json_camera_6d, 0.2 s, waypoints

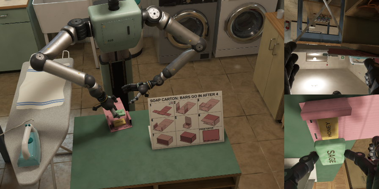R -153 108 2112, 44 55 71, -30 -65 69, 45, tips 0 -32 145, 23 77 145, 0 30 146, -23 84 143. L -97 9 2368, -89 45 1, 30 62 -73, 122, tips 0 71 145, 23 -69 147, 0 -69 147, -23 -69 146. Base. Camera 1561, -4 -75 -66
{"right": {"position": [-0.153, 0.108, 2.112], "rotation": [-0.844, 0.522, 0.120, -0.304, -0.652, 0.694], "gripper": 0.045, "thumb": [0.000, -0.032, 0.145], "index": [0.023, 0.077, 0.145], "middle": [0.000, 0.030, 0.146], "ring": [-0.023, 0.084, 0.143]}, "left": {"position": [-0.097, 0.009, 2.368], "rotation": [0.329, 0.646, 0.689, 0.304, 0.618, -0.725], "gripper": 0.122, "thumb": [0.000, 0.071, 0.145], "index": [0.023, -0.069, 0.147], "middle": [0.000, -0.069, 0.147], "ring": [-0.023, -0.069, 0.146]}, "base": [0.000, 0.000, 0.000]}

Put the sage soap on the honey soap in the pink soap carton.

{"right": {"position": [-0.151, 0.131, 2.132], "rotation": [-0.844, 0.523, 0.120, -0.304, -0.652, 0.694], "gripper": 0.030, "thumb": [0.000, -0.021, 0.143], "index": [0.023, 0.077, 0.145], "middle": [0.000, 0.013, 0.142], "ring": [-0.023, 0.089, 0.140]}, "left": {"position": [-0.097, 0.010, 2.368], "rotation": [0.329, 0.646, 0.689, 0.304, 0.618, -0.725], "gripper": 0.122, "thumb": [0.000, 0.071, 0.145], "index": [0.023, -0.069, 0.147], "middle": [0.000, -0.069, 0.147], "ring": [-0.023, -0.069, 0.146]}, "base": [0.000, 0.000, 0.000]}
